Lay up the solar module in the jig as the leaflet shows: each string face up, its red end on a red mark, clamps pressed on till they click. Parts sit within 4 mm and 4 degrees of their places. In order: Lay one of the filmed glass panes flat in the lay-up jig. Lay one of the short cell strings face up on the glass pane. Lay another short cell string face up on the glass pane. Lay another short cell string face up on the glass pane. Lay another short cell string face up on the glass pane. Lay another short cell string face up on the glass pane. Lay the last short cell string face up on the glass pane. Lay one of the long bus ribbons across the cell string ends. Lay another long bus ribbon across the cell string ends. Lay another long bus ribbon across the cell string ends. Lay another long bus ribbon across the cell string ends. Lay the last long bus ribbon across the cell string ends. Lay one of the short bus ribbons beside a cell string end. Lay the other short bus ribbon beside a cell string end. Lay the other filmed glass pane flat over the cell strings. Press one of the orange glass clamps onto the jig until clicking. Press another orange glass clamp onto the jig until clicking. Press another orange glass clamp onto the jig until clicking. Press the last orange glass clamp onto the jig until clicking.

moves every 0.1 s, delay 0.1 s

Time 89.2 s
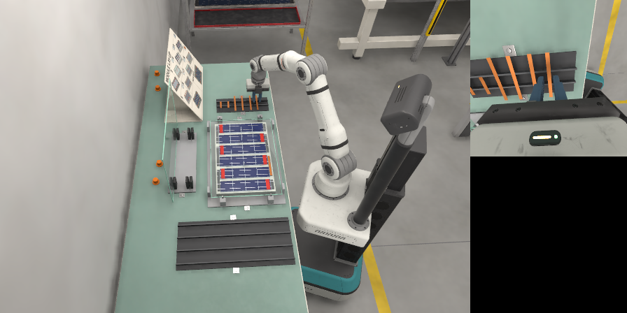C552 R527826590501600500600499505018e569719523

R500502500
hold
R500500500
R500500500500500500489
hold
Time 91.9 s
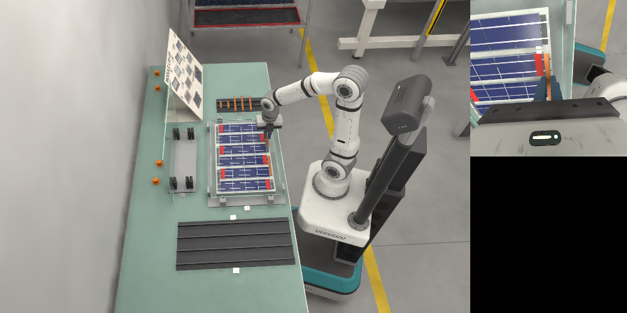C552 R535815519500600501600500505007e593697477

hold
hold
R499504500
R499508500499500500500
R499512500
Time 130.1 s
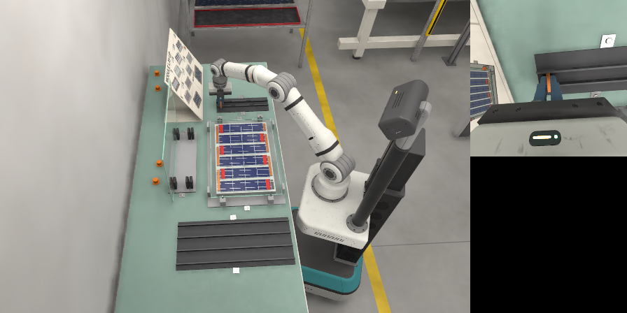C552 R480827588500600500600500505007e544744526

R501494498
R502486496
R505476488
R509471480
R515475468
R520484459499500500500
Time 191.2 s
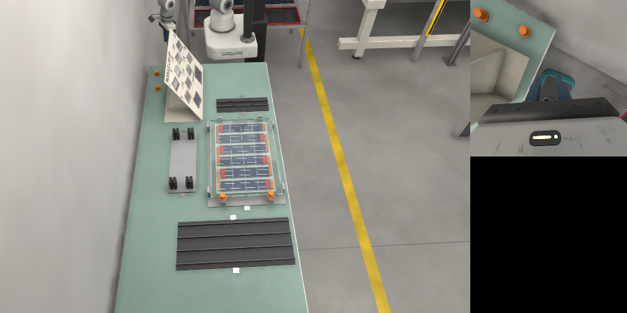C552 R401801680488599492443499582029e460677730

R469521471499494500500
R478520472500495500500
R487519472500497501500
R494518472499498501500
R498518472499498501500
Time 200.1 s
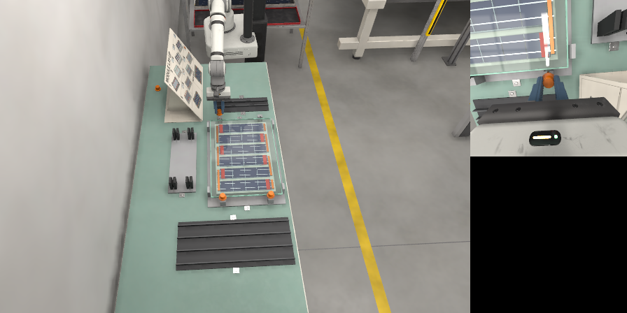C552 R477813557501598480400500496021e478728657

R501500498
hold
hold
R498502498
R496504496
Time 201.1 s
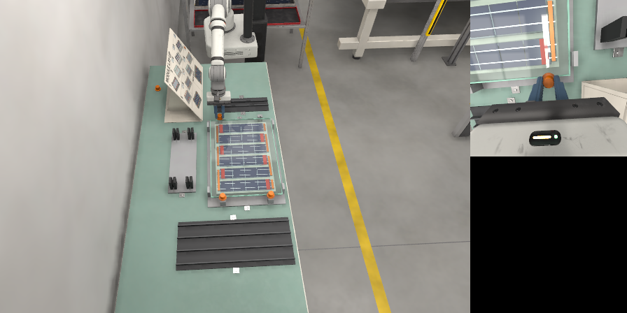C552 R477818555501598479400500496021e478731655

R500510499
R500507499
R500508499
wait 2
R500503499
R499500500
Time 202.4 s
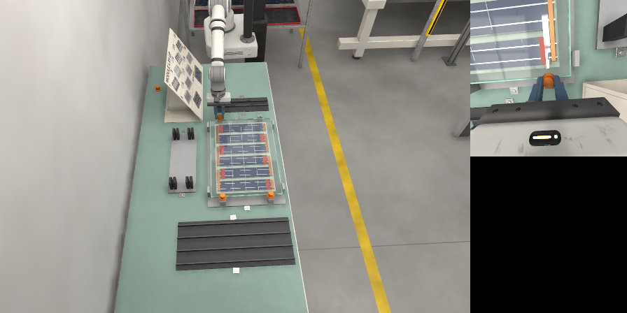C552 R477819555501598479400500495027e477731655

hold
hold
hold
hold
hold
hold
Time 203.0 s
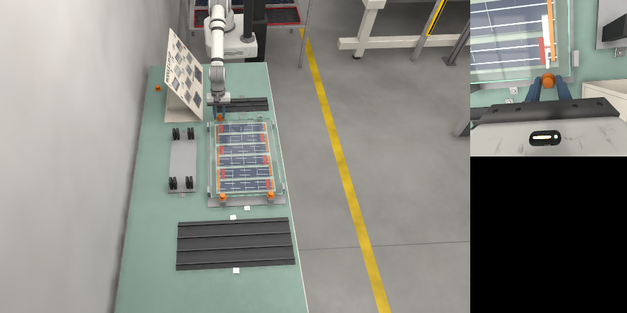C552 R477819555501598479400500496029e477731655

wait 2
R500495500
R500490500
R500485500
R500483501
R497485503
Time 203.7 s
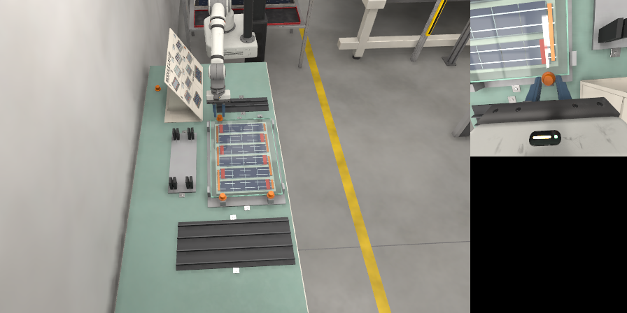C552 R477813555501598479400500496029e477729656

R492487507
R485483513
R479476519
R474468524
R470465527500501500500
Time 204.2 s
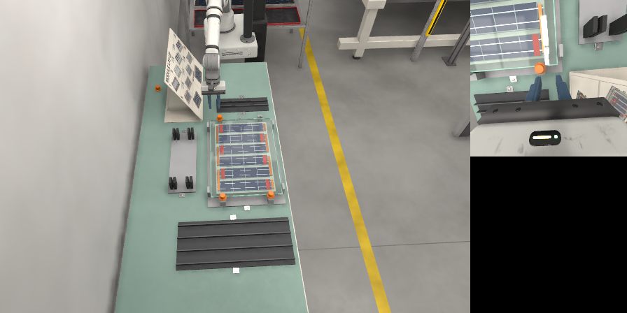C552 R470804562501598479400500495029e475721661

R469464528
R469464529500501500500
R469464528
R468463528
R468464528500500500500
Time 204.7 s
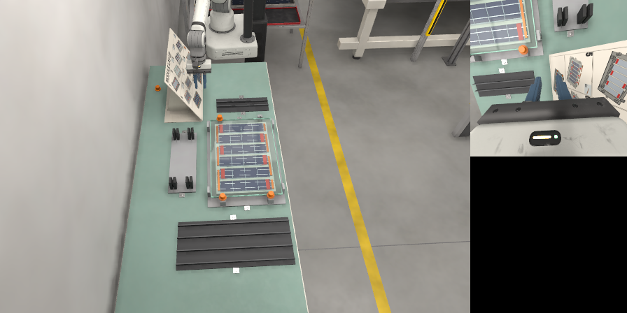C552 R452783578501598478400500497029e467701679

R469464529499501500500
R469464528
R469463528
R469464528
R469465528
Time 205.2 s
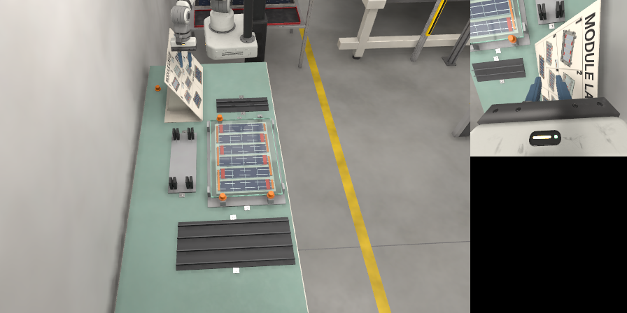C552 R435764593501597477400500498029e462690694

R467469528500501501500
R464476527499501501500
R460486526499501500500
R457495526499501500500
R454503525499501500500
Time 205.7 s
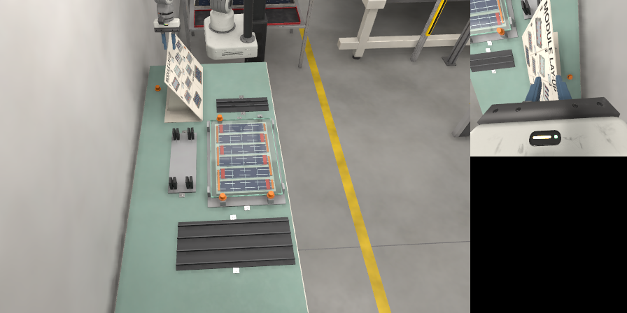C552 R416754608500597475400500499029e457685704

R454509525499502500500
R458517523
R464525519499502500500
R472535516
R480542513499501501500
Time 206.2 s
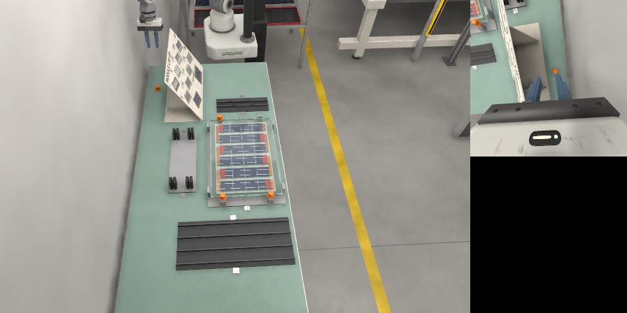C552 R396764619500596473400500502029e449686707

R488546509499501501500
R493547506499501501500
R496546504499501500500
R498545502499501500500
R500544501
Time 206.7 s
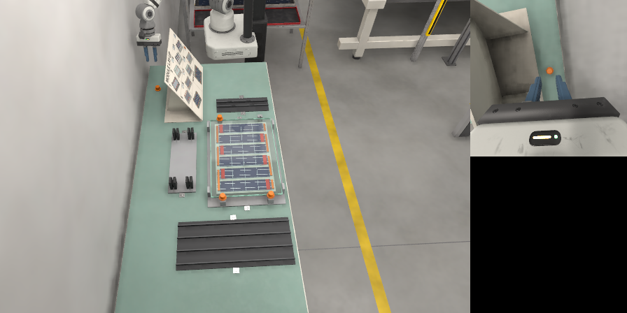C552 R392789622499596472400500503029e444690703

R501544500
R500544501500501500500
R500543501
R500539501499501500500
R500534501
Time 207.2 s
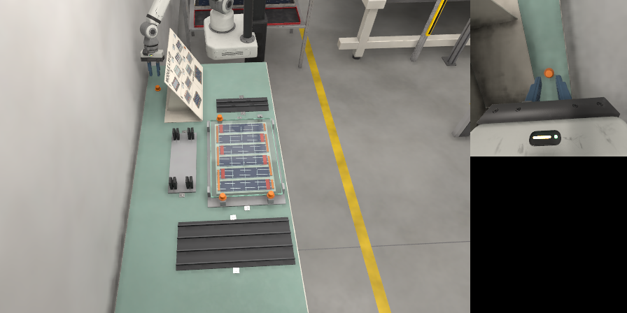C552 R392812622499596471400500504029e438697695

R500525501
R500515500
R501507500
hold
hold
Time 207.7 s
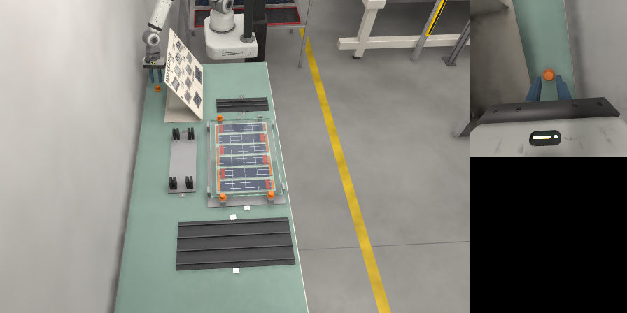C552 R392819622499596471400500505029e435701692

hold
R500504499
R500510498500501501500
R500517497
R500520496
R500517496
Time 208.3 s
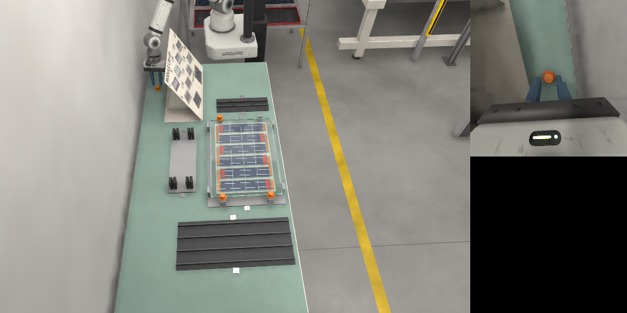C552 R392826621498596471400499506029e434704689

R500510497
R500504498499500500500
R500501499
hold
R500500500500501500471
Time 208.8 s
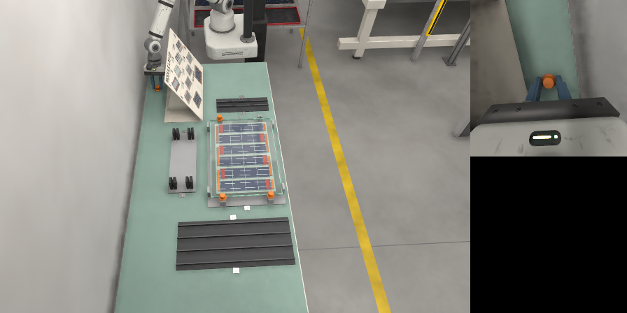C552 R392829620498595470400500506029e433706688

R500499500
R500499500500500500500
hold
hold
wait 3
R500495500
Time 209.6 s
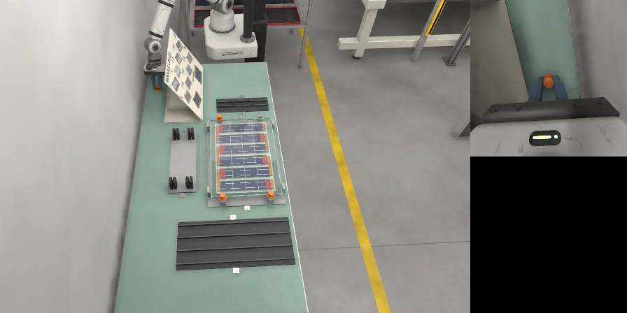C552 R392828620498595470400500506021e433706688

R500488499
R501474498500499500500
R502463496
R502452494500499500500
R502446494
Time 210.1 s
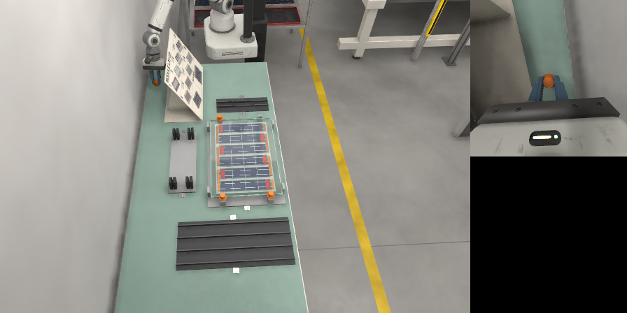C552 R392813619498595470400499505021e438699693

R502443493500498500500
R502443493
R502443492500498500500
R503443492
R507445490500499499500
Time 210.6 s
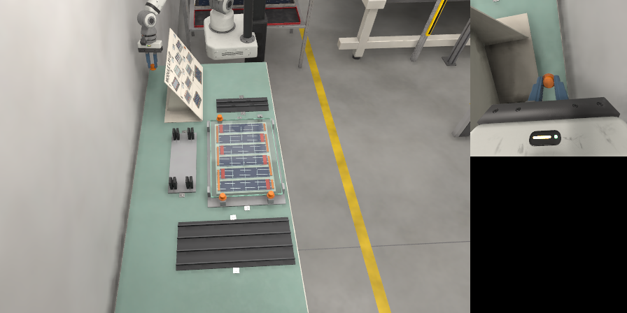C552 R393783615498595470400499502021e445691701

R511447487
R517450484500499500500
R523452482
R530460480
R535469479
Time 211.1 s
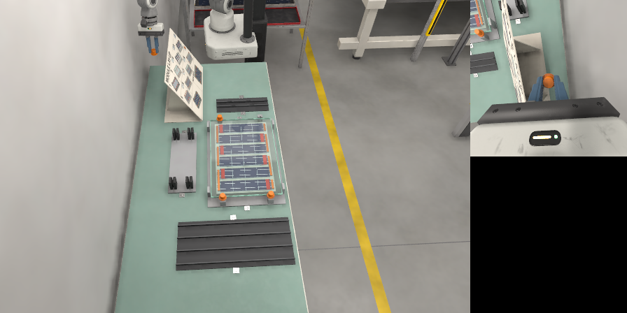C552 R403758606499595470400499501021e452688702

R541483479
R546495480
R549507480500499499500
R550514481
R550520482500498500500
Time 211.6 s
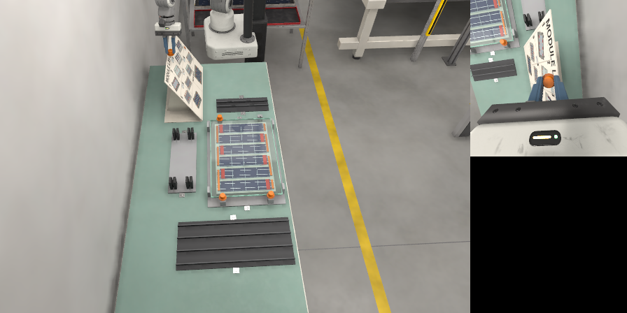C552 R427756595499596470400500501021e460687699

R549523482500498500500
R548526482500498500500
R547528482500498500500
R547528483500497500500
R547527483500497499500
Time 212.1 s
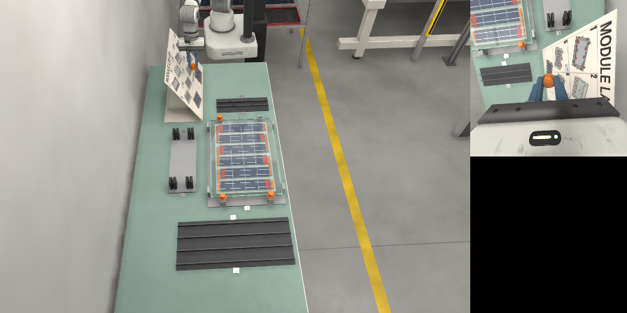C552 R452770586500596471400499497021e468691691

R547528483500497499500
R547528483
R547528483499498500500
R547527483499497500500
R546527483500497500500
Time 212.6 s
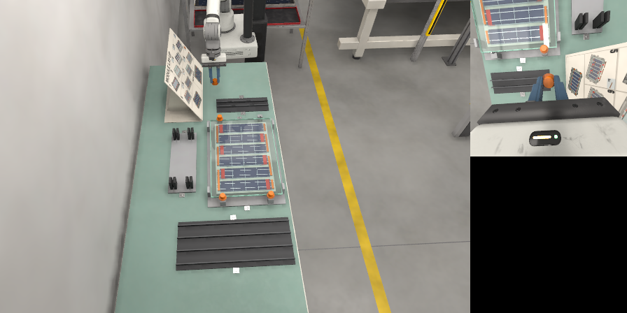C552 R477785577502596470400499492021e477698681

R547527483500498499500
R547528483500498499500
R547528483499497500500
R546528483499497500500
R546527483500498500500
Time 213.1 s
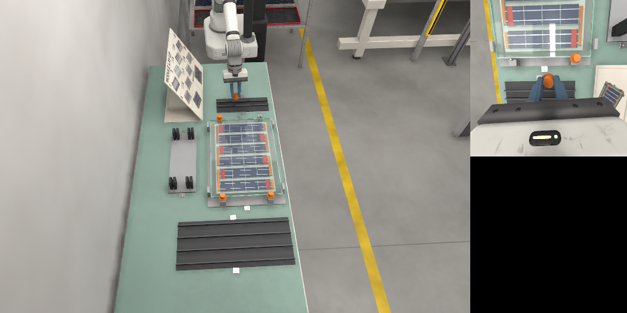C552 R502799567503596471401499488021e489710670

R545525483
R543523484500499500500
R538519486
R532516487499499499500
R523511491
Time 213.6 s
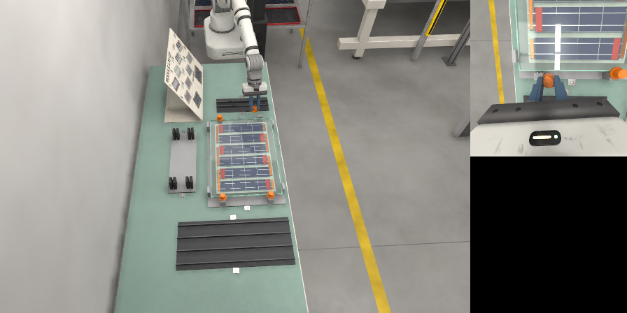C552 R523811559503596471401499486021e500725661

R514507495
R507502498
hold
hold
hold
hold
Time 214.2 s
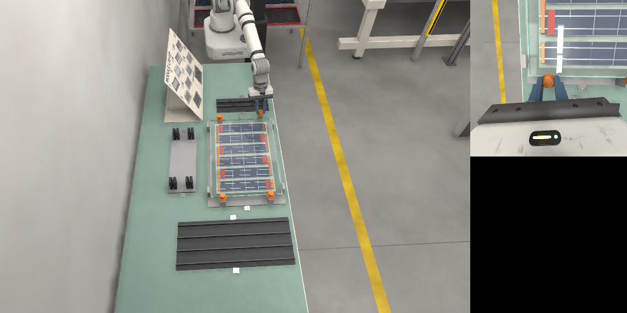C552 R527813557504595471401500486021e502728660

R500504499
R500507498501500501500
R500509499
R501508500
R500508500
R500508500
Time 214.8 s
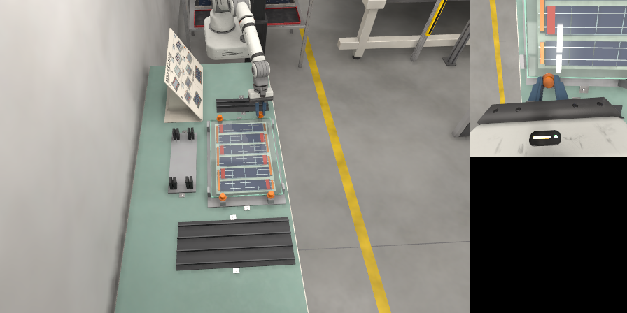C552 R527816557503596471401499486021e502731659

R500509499
R500509499
R500508499
R500509499
R500508498
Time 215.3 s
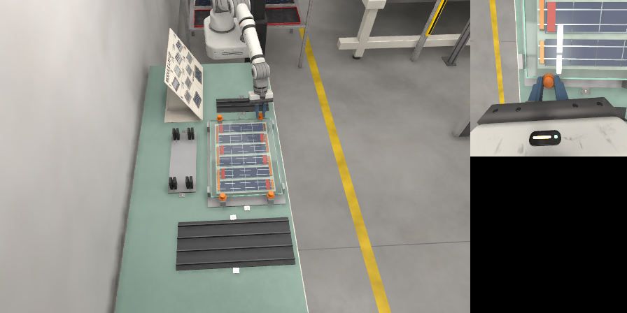C552 R527819557503596471401499486021e502732658

hold
hold
R500504499
R500500499
R500499499
hold
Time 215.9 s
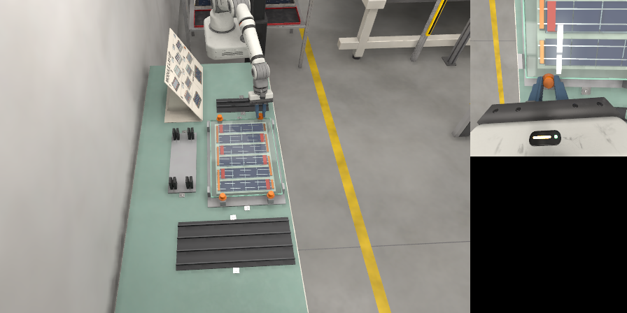C552 R527819557503596472401499486021e502732658

hold
R500499499500500500514
R500499499500500500508
R500500499
hold
hold
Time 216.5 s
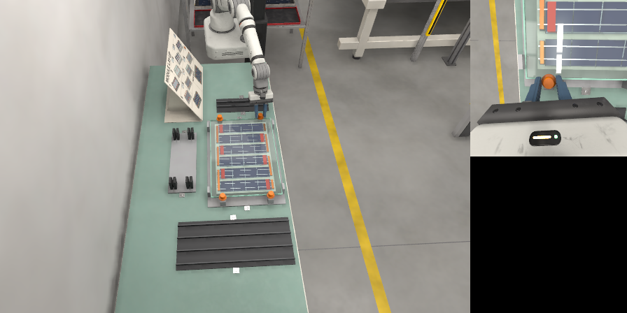C552 R527819557503596472401499486029e502732658

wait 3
R500495500
R500489500
R500484500
R500482501500500500540
R500482506500500500540
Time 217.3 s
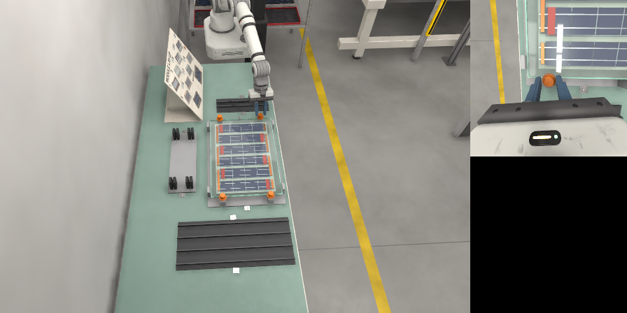C552 R527813557503596472401499486029e502730659

R500482512500500500540
R501474522500500500535
R502465530
R503459534
R503461533
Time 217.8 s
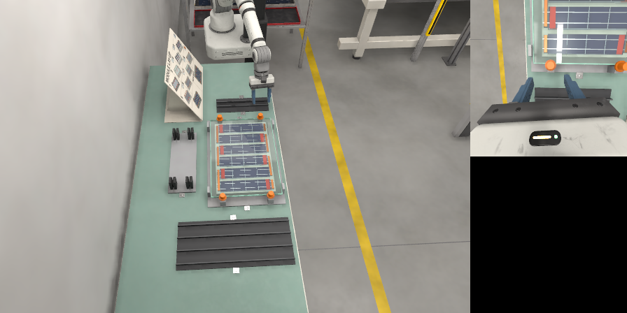C552 R528798569503596471401499486070e501713670

R502470526
R501480517
R500491508
hold
hold
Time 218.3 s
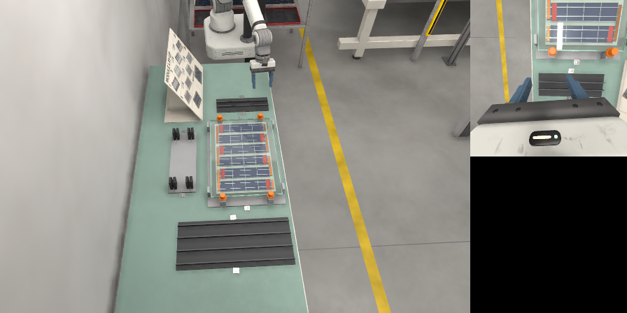C552 R528789577503596471401499486070e500704678

R500500500
hold
hold
hold
hold
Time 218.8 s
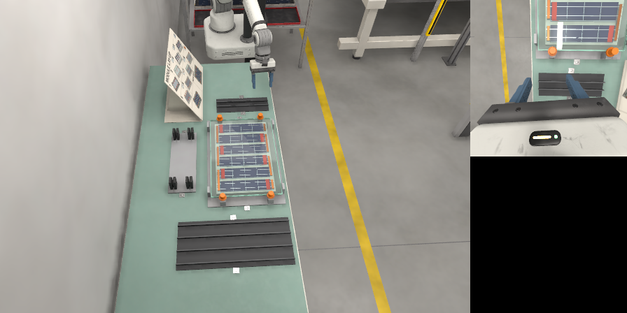C552 R528789577503596472401499486070e500704678

hold
hold
hold
hold
hold
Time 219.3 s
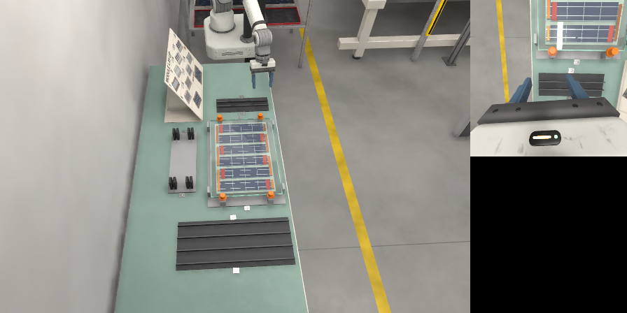C552 R528789577503596472401499486070e500704678

done
